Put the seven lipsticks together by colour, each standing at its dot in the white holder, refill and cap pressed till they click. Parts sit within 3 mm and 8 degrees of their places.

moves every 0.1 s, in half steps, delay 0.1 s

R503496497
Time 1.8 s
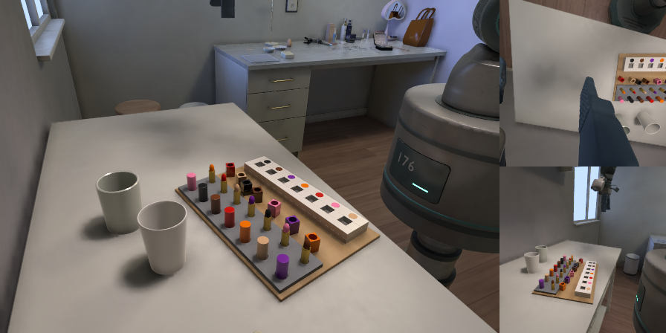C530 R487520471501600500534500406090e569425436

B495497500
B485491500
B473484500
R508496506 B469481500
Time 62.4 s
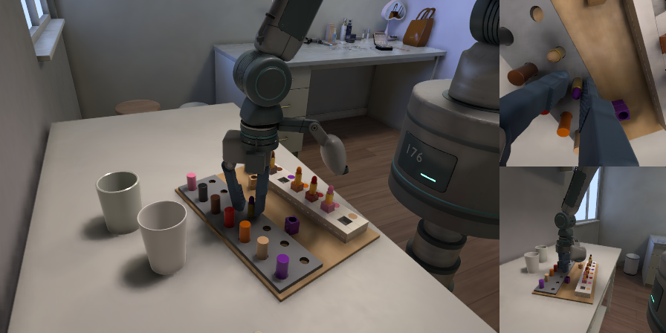C530 R505596378500600500599500486020e553451395

R501498501500500500480
hold
hold
R501498499
hold
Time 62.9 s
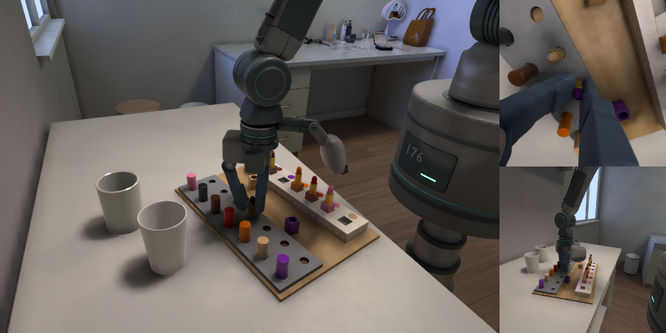C530 R505596378500600500599500485012e553451395

hold
hold
hold
R503478500
R507458499
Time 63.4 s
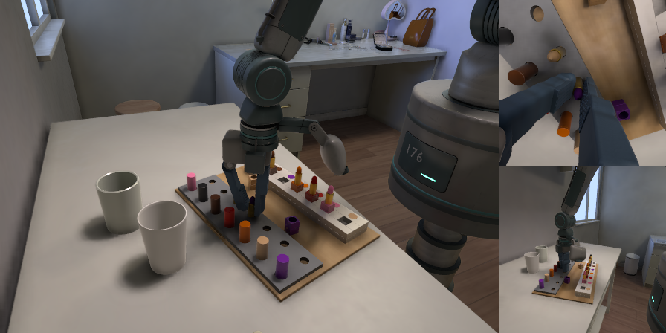C530 R505595378500600500599500486012e553450396

R524454491
R546466479499498499500
R567480466500494497500
R580492460500494497500
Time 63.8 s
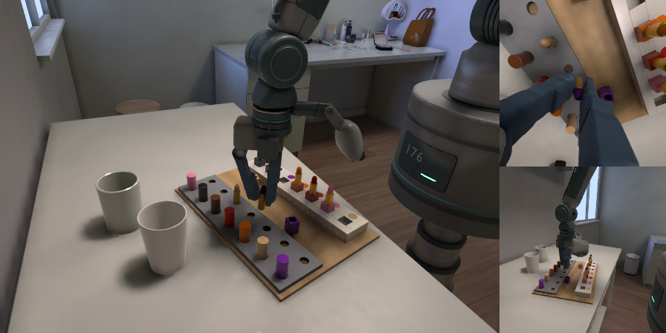C530 R514588374501600499599499487012e560443394

R568498468500494497500
R543498479
R520498492
R507498499
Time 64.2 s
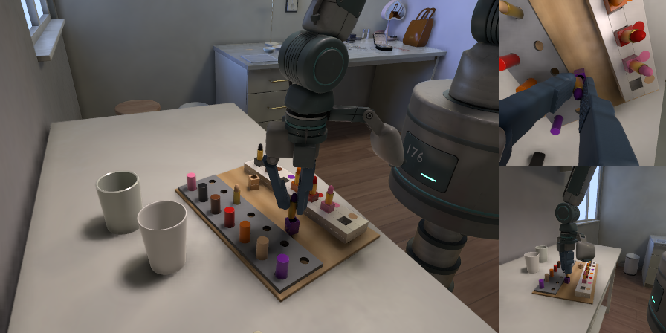C530 R524588369502600500599498490012e564440390

hold
hold
hold
R501500501499500499500
R501504501497500497500
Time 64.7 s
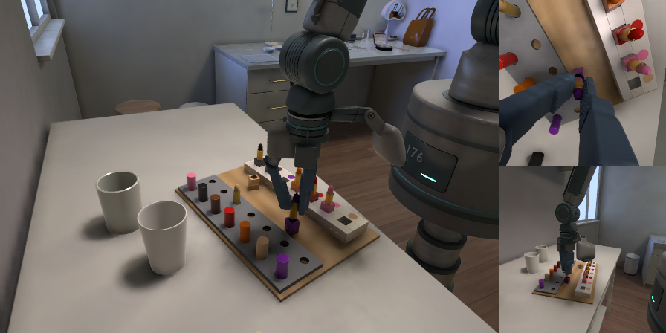C530 R524588369502600499599498490012e564441390

R503508503
R503508503
R501512501
R501516501
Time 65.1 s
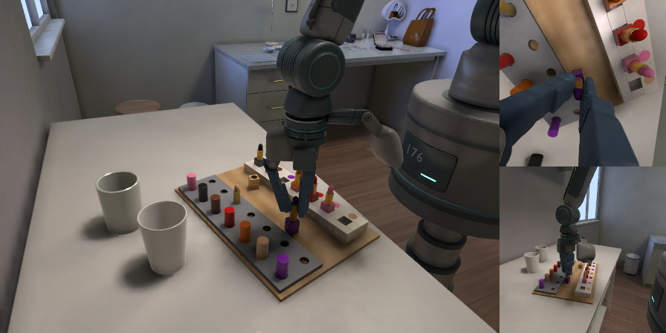C530 R524590369504600498599496490012e562442390

R501524501
R501528501
R503530500
R503538500
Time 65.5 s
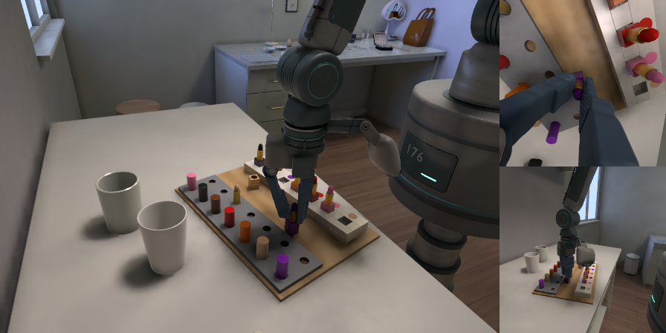C530 R524593369503600498599497490012e561444389

R504540502
hold
hold
hold
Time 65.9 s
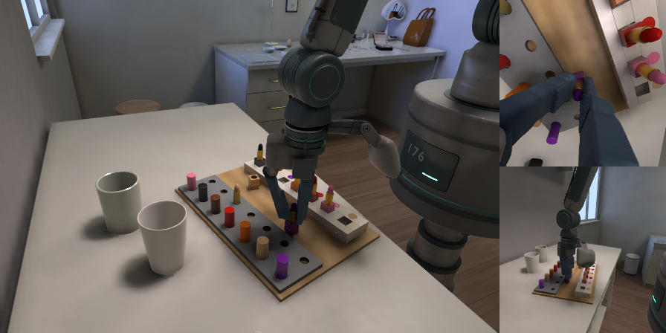C530 R523593369502600498599498490012e561445389

R504516502
R504492502
R506460503
R503432506
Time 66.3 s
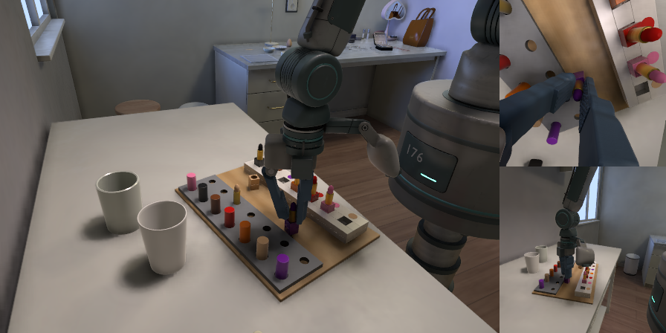C530 R523591369504600498599496490012e562443390

R493442522500496500500
R478472539500494500500
R467492562500490500500
R469498582501486501500
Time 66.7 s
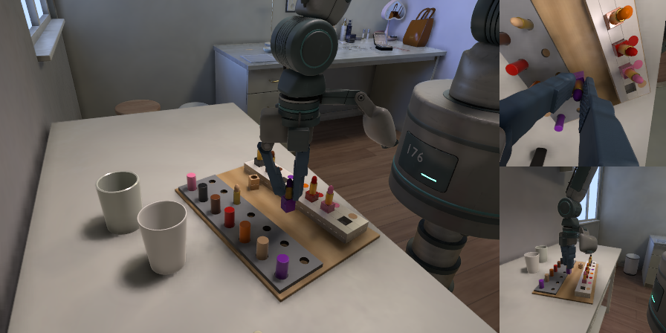C530 R519583376504600498600496495012e564438397

R485498593501484501500
R501496596501484501500
R519496591501486501500
R532500582503486503500
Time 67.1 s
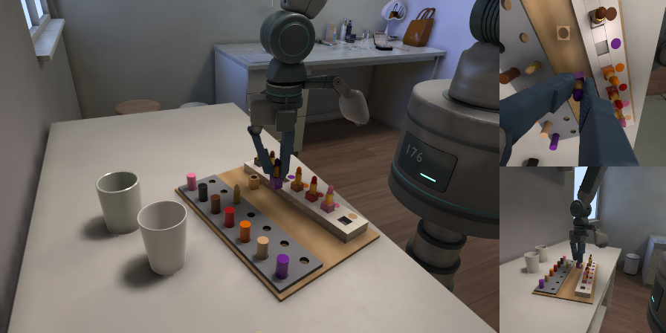C530 R518583396503600498600497506012e562436408

R533510560501490501500
R525518537503494500500
R515514516
hold
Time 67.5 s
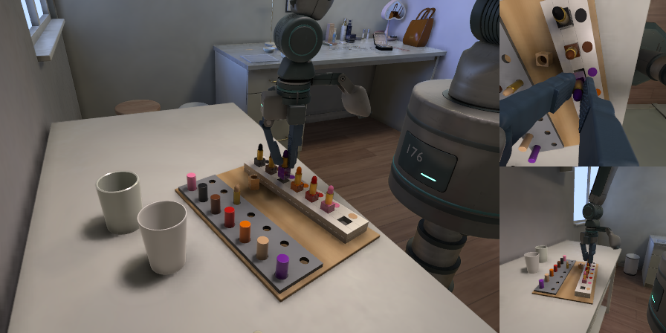C530 R523586405502600499599498512012e562436412

R503498500500500500500
hold
hold
R501500499499502501500
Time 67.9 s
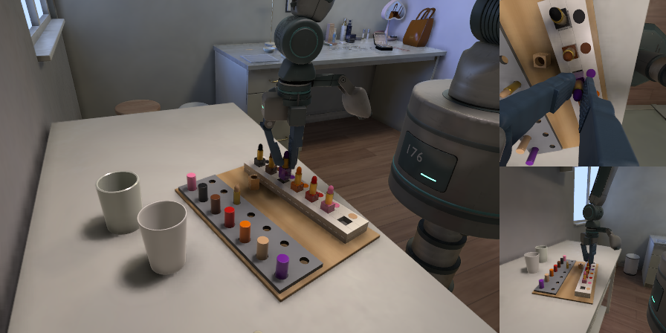C530 R523586405503600499599497512012e562436412

R500500497496502504500
R501502499
R501502501
R500504500
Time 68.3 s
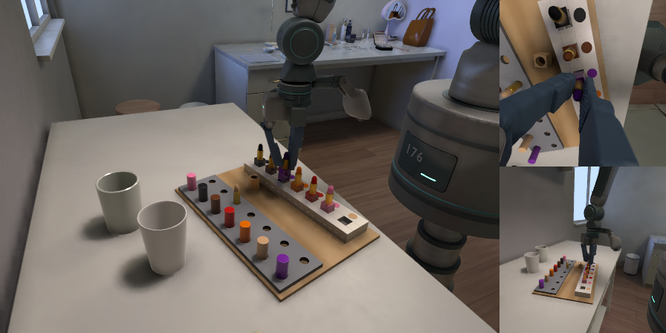C530 R523587405501600497599499511012e561436413

R501506499
R503508500
R503510500
R503512500
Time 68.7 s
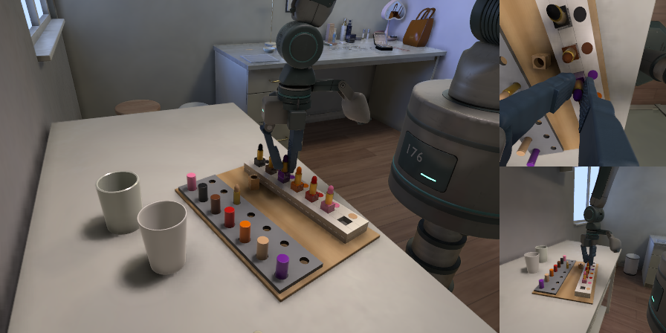C530 R523589405501600498599499511012e560437413

R501510499
R501504499
hold
R503500500
hold
R503500500500500500510
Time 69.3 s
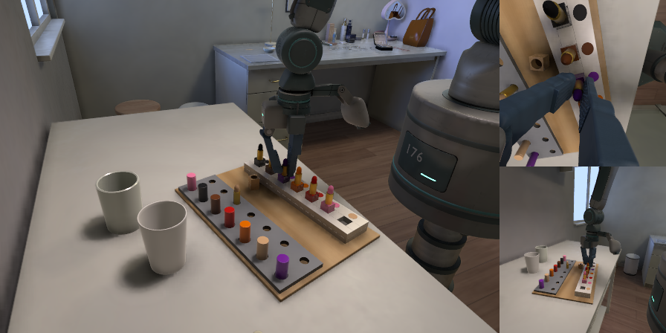C530 R523591405501600497599499511012e559438412

R503500500500500500508
hold
hold
hold
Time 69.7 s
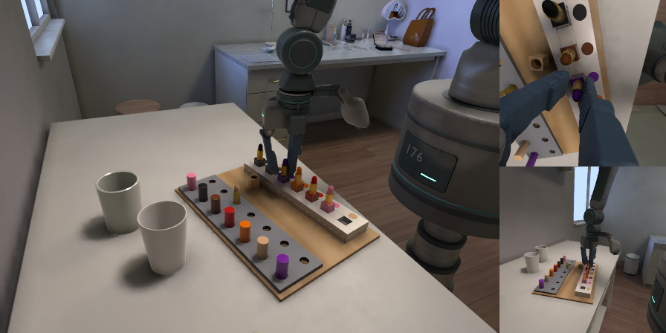C530 R523591405501600497599499511020e559439412

hold
R503476500
R506454500
R506434500
R499432499500502500500
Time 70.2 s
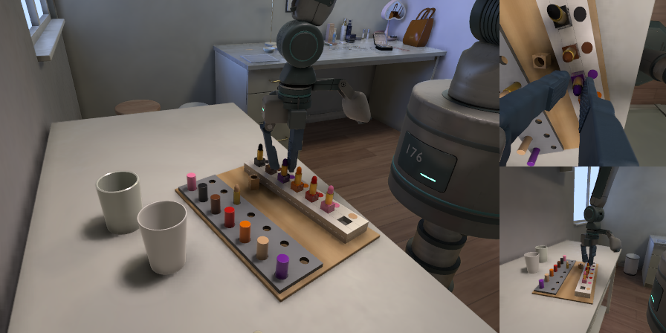C530 R524585405501600497599499511020e565433413

R482452486500506500500
R463480474501510499500
R441500459501516499500
R425512447501522501500
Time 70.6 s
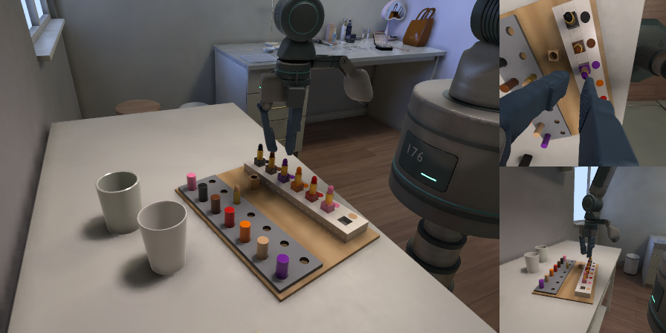C530 R518577401501600498600499505020e565432411

R422528444501524501500
R425540447501522501500
R442536461501516501500
R466524474500510503500
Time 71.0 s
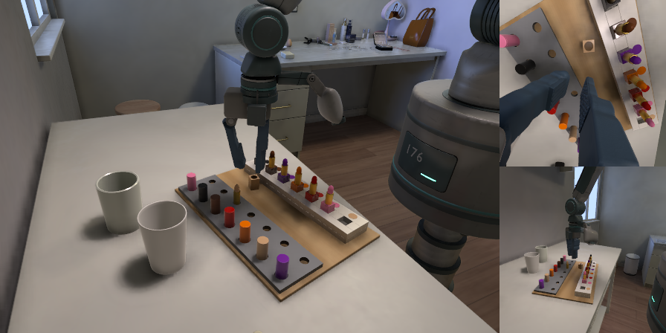C530 R501584390501600500599499489020e556444404

R486510491
R499502499499502501500
hold
hold
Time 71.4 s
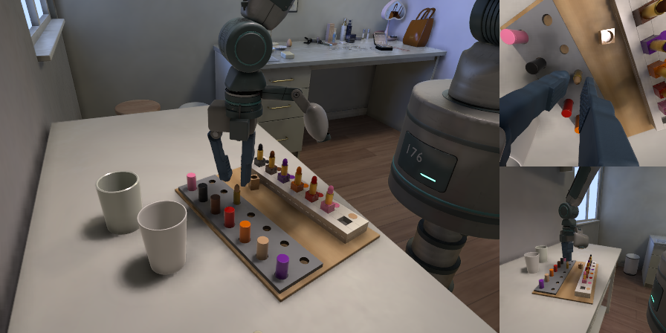C530 R498586388501600499599499485020e554446403

R500510500
R500524500
R500536500
R501538499
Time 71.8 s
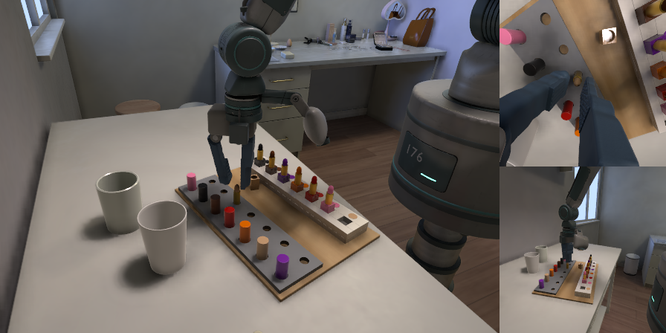C530 R498590388500600499599500485020e552449402

R503530500
R501520501
R501510501
hold
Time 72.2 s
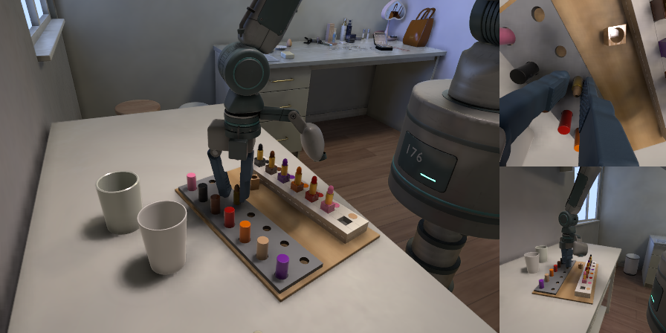C530 R498596388500600499599499485020e549453402

hold
R503496500500500500480
hold
hold
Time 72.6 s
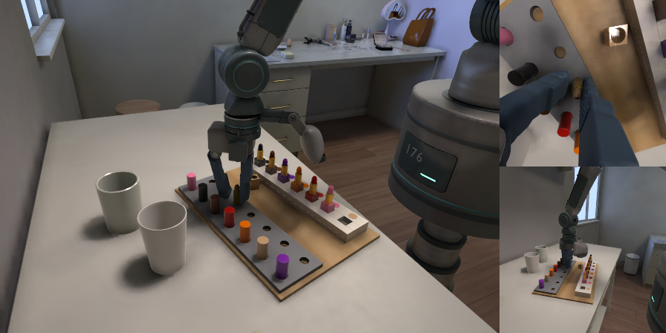C530 R498596388500600499599499485014e549453402

R500498500
hold
hold
hold
R503478500
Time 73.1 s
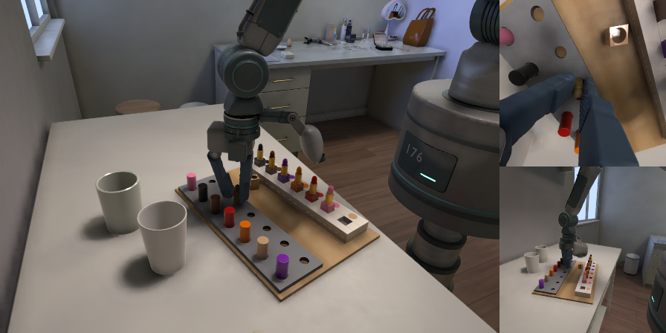C530 R497596388500600499599499485012e549453402

R504458504500498500500
R511454515500492500500
R517466528500484500500
R522480542500476500500
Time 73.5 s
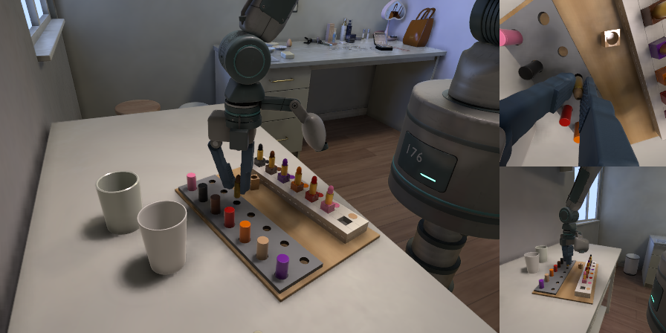C530 R499589390500600499599500489012e553447405

R526492552501472499500
R530498557501470499500
R529498552500470497500
R524496541501478499500
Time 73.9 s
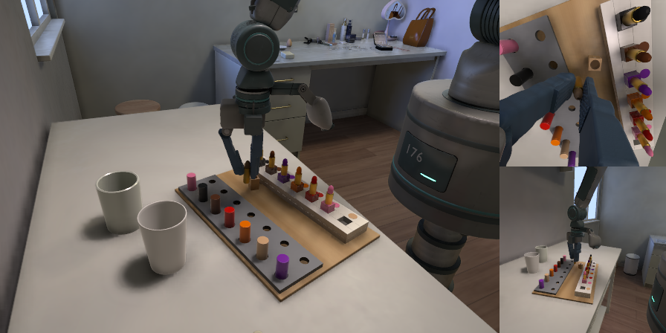C530 R504588401501600499599499511012e555443411

R516498526501486499500
R508498512501492499500
R506498503
hold
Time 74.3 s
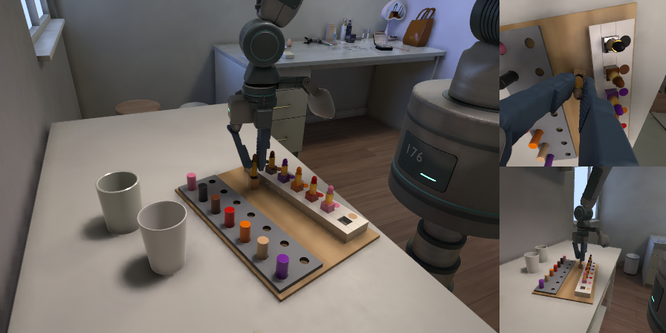C530 R506588405502600500598498520012e555442413

hold
R501500499
R501504499500500497500
R501506499
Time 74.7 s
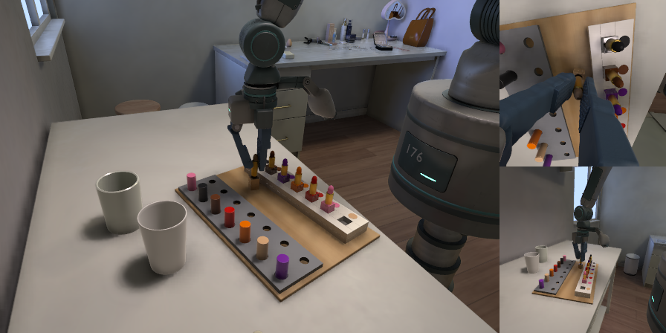C530 R507588405502600500598498520012e555443413

R503508500
R503512500
R503516500
R500522500
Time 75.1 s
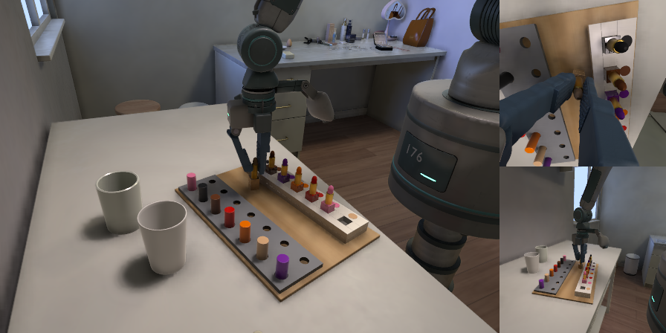C530 R507591405504600500598496520012e553445412

R501528499
R503530500
R503538500
R503540500
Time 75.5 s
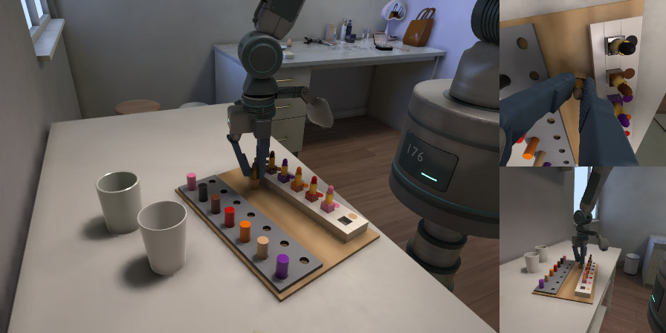C530 R506593405502600500598498520012e551447412

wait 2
R506538500
R506536500
R506528500
R506516500
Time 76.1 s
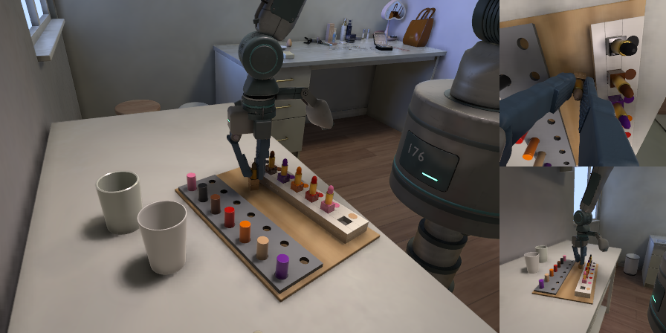C530 R506593405502600500598498520012e551447412

R506494500
R506468500
R506444497
R509434489500498500500
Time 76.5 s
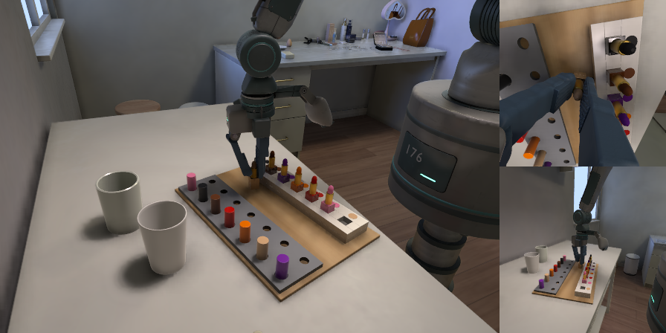C530 R506590405504600500598496520012e555443413

R514442462500494500500
R523454436500490500500
R536472415500486500500
R548486407499484501500
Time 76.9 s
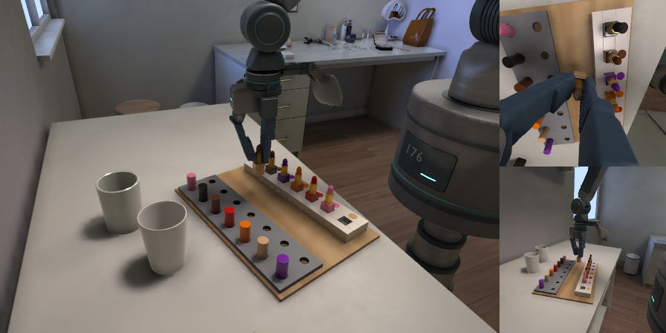C530 R510579396503600500597497526012e562436406

R563496412499482501500
R574498424497480500500
R585498439497480500500
R593500453499482499500
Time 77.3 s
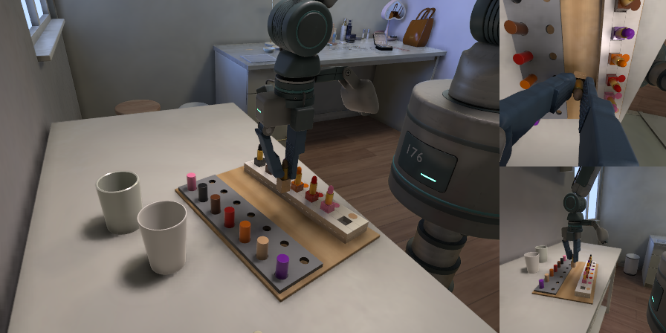C530 R524578378502600500592498539012e570432397

R599508466500482500500
R599520478500484500500
R577532489499488499500
R551540497499492499500
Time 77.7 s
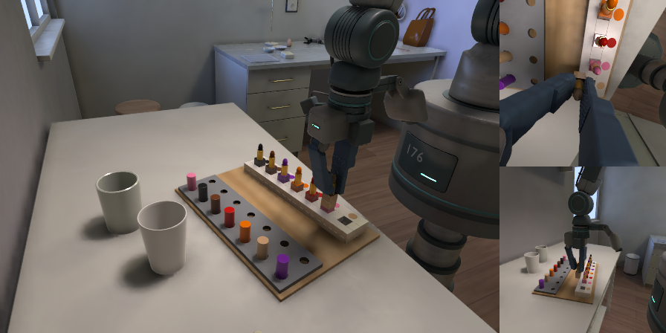C530 R544581371501600501587498550012e576430390

R525528501
hold
hold
hold
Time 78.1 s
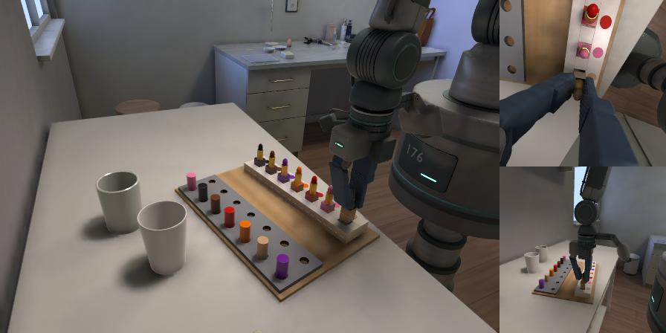C530 R549586371502600501585498552012e575432388

hold
hold
R500498503
hold
hold
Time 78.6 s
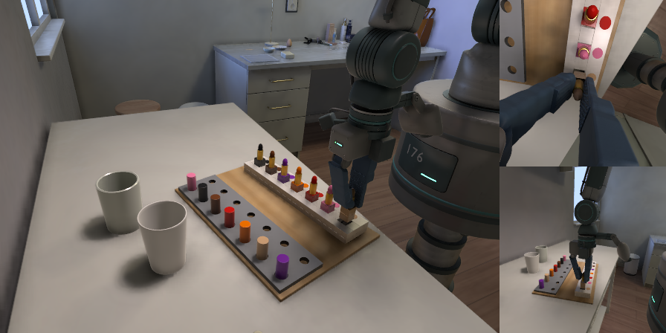C530 R548586371502600501586498552012e575432388

hold
R500502503499500501500
R500504503497498503500
R500506503
R500506500
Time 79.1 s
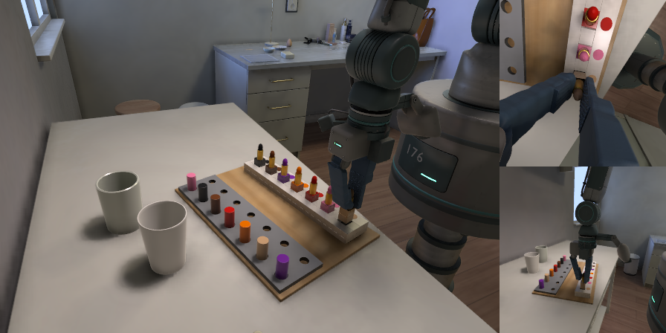C530 R548587372501600499585500553012e574433388

R500508500
R501510501
R501512501
R501512501
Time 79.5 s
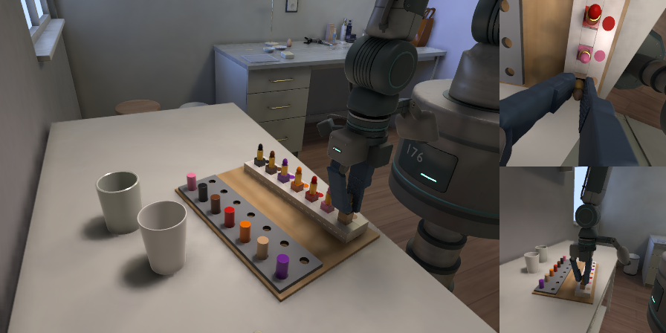C530 R548590371501600499585499553012e572435387

hold
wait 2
R501500501500500500510
R501500501500500500508
hold
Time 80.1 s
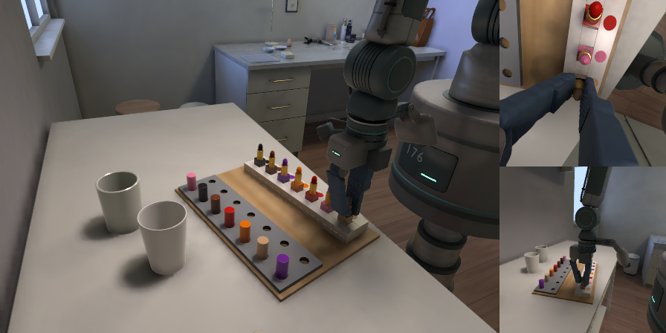C530 R548590371501600499585499553012e572435387

hold
hold
hold
R503476503
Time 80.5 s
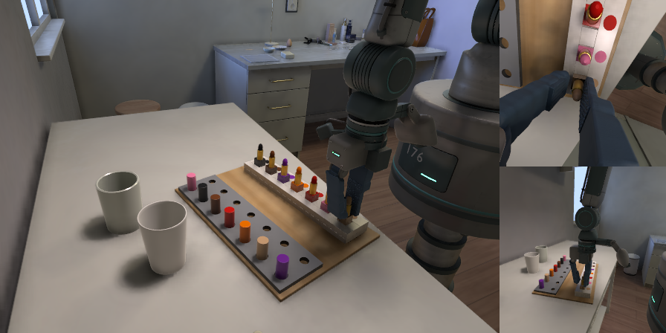C530 R548591371501600499585499553020e572436387

R504452504
R503434503
R499434499500500500506
R481454491
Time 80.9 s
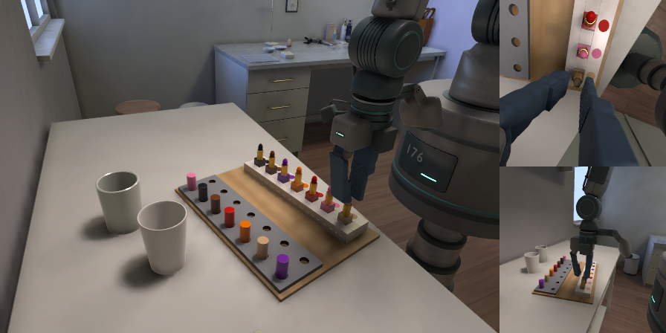C530 R548579372501600499585500553020e580427392

R458480481500498500500
R433496469500496500500
R414500459500494500500
R406510456500494500500
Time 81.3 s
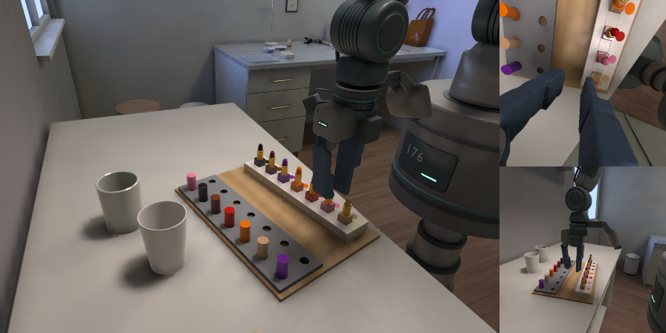C530 R535577365501600500584499555026e576431390

R406524456500494503500
R409540456500494503500
R414548459500494503500
R435542470
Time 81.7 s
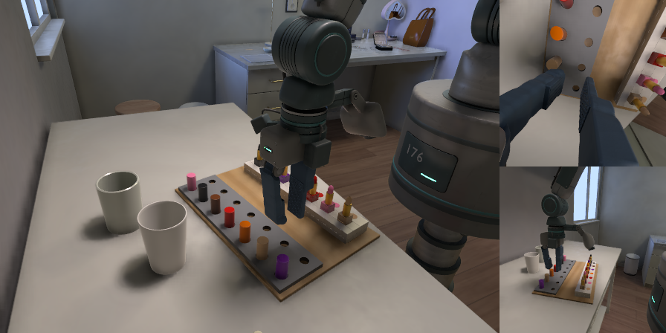C530 R515585355501600500581499559026e564444384

R460526483497498503500
R483510494
hold
hold
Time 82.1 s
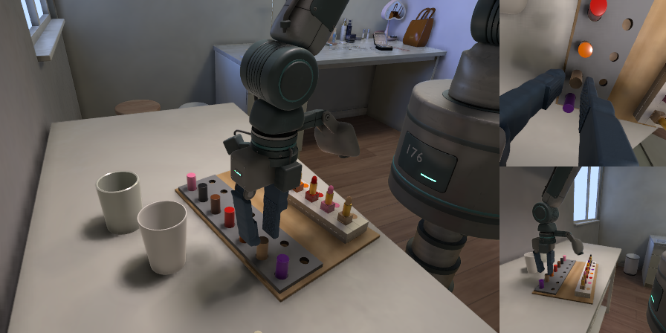C530 R509589353501600499581500559026e560449383

hold
R503500500
R503504500
R503512500
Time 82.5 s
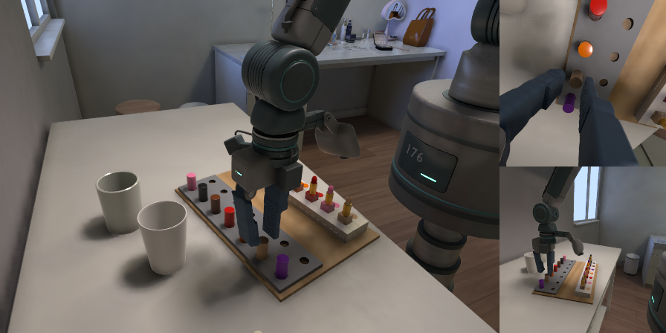C530 R509589353500600499581500559026e560449382

R501516501
R501522501
R501524501
R501520501
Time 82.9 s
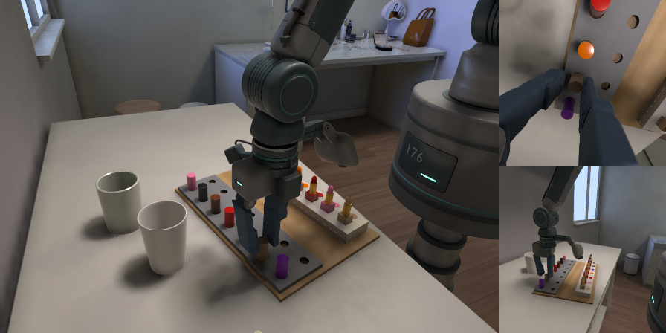C530 R509594353500600499581500559026e558453381

R500512500
R500506500
hold
hold
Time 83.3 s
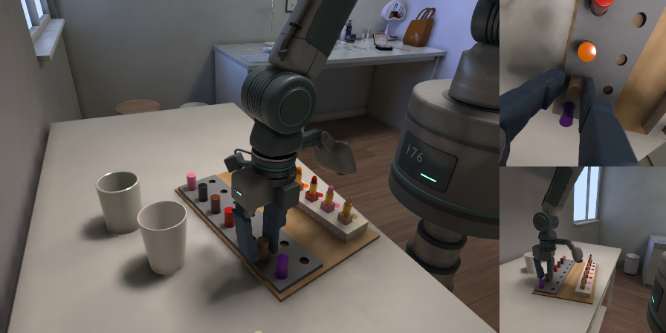C530 R509596352500600499581500559026e557454381

R500496503500500500474
hold
hold
hold
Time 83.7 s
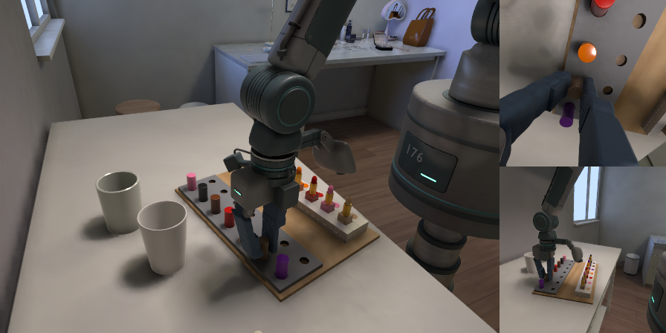C530 R509596352500600499581500559018e557454381

hold
hold
R503478500
R507456505
R523442514
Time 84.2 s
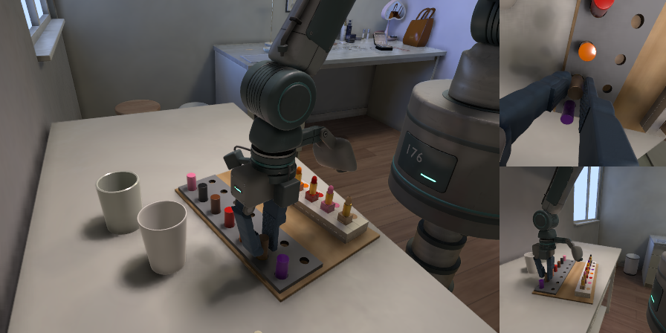C530 R509592352500600499581500559018e559451382

R544444522
R569452534
R587462545
R597466550
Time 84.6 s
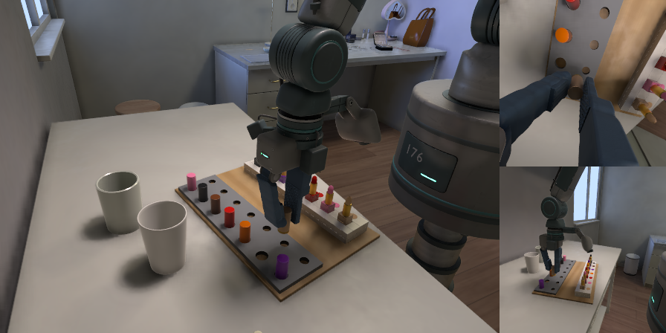C530 R523582359500600499580501559018e568438387

R598466548501500499500
R596468548
R589472546
R566484534
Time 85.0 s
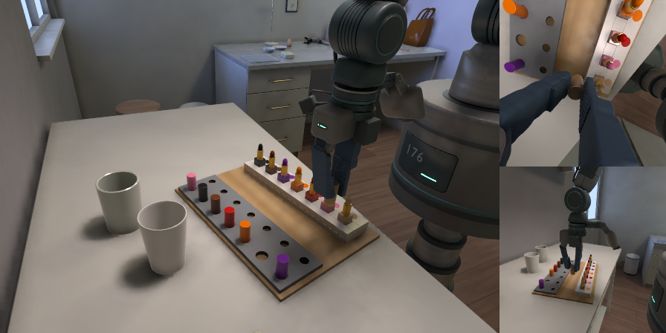C530 R543576369499600499580501559018e580427393

R543496520
R521502511
hold
hold
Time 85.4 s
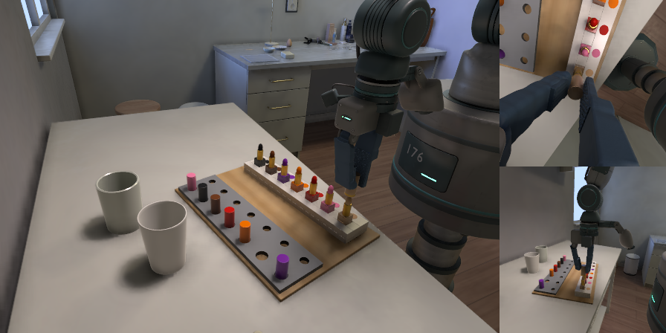C530 R548576372500600500581500559018e582425394

hold
R501506501
R503516500
R501520499
R501520501
